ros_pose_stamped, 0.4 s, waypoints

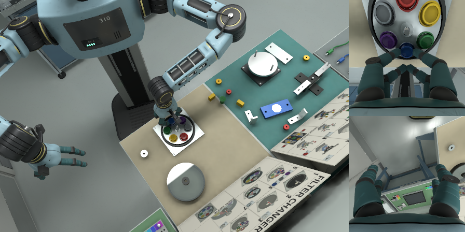R 528 -214 234, 0 0 -100, 0 100 0, 112, tips 19 -66 131, 19 66 131, -19 66 131, -19 -66 131. L 389 142 41, 0 0 -100, 34 -94 0, 21, tips 19 18 131, 19 -19 132, -19 -7 127, -19 7 127. Base. Camera 827 139 995, -41 3 -91, 28 96 -10
right_pose: {position: {x: 0.5275, y: -0.2145, z: 0.2339}, orientation: {x: 0.000, y: -1.000, z: 0.000, w: 0.001}}
right_gripper: {position: 0.1117}
right_thumb: {thumb_x: 0.0186, thumb_y: -0.0659, thumb_z: 0.1312}
right_index: {index_x: 0.0186, index_y: 0.0657, index_z: 0.1312}
right_middle: {middle_x: -0.0186, middle_y: 0.0657, middle_z: 0.1312}
right_ring: {ring_x: -0.0186, ring_y: -0.0657, ring_z: 0.1312}
left_pose: {position: {x: 0.3892, y: 0.1425, z: 0.0415}, orientation: {x: -0.985, y: -0.170, z: 0.002, w: 0.000}}
left_gripper: {position: 0.0213}
left_thumb: {thumb_x: 0.0187, thumb_y: 0.0184, thumb_z: 0.1312}
left_index: {index_x: 0.0186, index_y: -0.0191, index_z: 0.1317}
left_middle: {middle_x: -0.0186, middle_y: -0.0067, middle_z: 0.1275}
left_ring: {ring_x: -0.0186, ring_y: 0.0070, ring_z: 0.1273}
base: {forward: 0.0000, left: 0.0000, turn_left: 0.000}

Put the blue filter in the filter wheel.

right_pose: {position: {x: 0.5273, y: -0.2145, z: 0.2341}, orientation: {x: 0.000, y: -1.000, z: 0.000, w: 0.001}}
left_pose: {position: {x: 0.3891, y: 0.1416, z: 0.0404}, orientation: {x: -0.985, y: -0.171, z: 0.002, w: 0.000}}
left_gripper: {position: 0.0359}
left_thumb: {thumb_x: 0.0187, thumb_y: 0.0251, thumb_z: 0.1307}
left_index: {index_x: 0.0186, index_y: -0.0255, index_z: 0.1308}
left_middle: {middle_x: -0.0186, middle_y: -0.0207, middle_z: 0.1299}
left_ring: {ring_x: -0.0186, ring_y: 0.0200, ring_z: 0.1299}
base: {forward: 0.0000, left: 0.0001, turn_left: 0.000}
